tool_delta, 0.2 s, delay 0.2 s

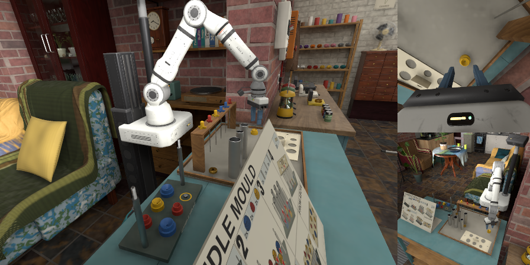R 268 334 914, 0 100 0, -27 0 96, 45. Base. Camera 416, -2 39 92, 100 5 0

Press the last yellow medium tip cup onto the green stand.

R501500513500499500500 B500500500
